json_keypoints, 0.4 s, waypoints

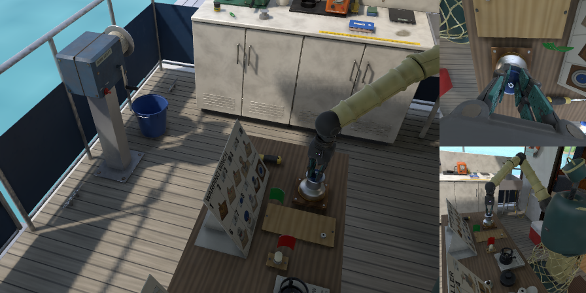R 616 -316 965, 0 1 -100, 97 -24 0, 20. Camera 654 686 1960, 24 -70 -68, -95 -32 0
{"arm": {"points": [615.3, -317.2, 1085.0, 596.5, -311.8, 965.0, 634.8, -321.2, 965.0]}}

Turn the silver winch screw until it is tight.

{"arm": {"points": [602.0, -320.0, 1084.0, 587.0, -331.4, 963.8, 618.0, -306.9, 964.1]}}
